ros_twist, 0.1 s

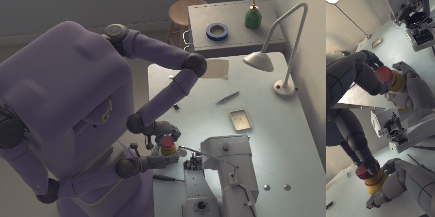R 390 162 792, -24 89 -39, 96 26 0, 75, tips 17 -5 106, 26 85 107, 7 85 107. L 389 164 855, -1 1 -100, -34 -94 -1, 44, tips 17 -11 105, 26 -70 106, 7 -71 106. Camera 970 -366 2111, -44 41 -80, 74 66 -8

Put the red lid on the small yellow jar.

right_twist: {linear: {x: 0.000, y: 0.000, z: 0.000}, angular: {x: 0.00, y: 0.00, z: 0.00}}
right_gripper: {position: 0.075}
right_thumb: {thumb_x: 0.000, thumb_y: 0.000, thumb_z: 0.000}
right_index: {index_x: 0.000, index_y: 0.000, index_z: 0.000}
right_middle: {middle_x: 0.000, middle_y: 0.000, middle_z: 0.000}
left_twist: {linear: {x: 0.006, y: 0.004, z: 0.010}, angular: {x: -0.51, y: 0.05, z: 0.00}}
left_gripper: {position: 0.029}
left_thumb: {thumb_x: 0.000, thumb_y: 0.000, thumb_z: 0.000}
left_index: {index_x: 0.000, index_y: 0.000, index_z: 0.000}
left_middle: {middle_x: 0.000, middle_y: 0.000, middle_z: 0.000}
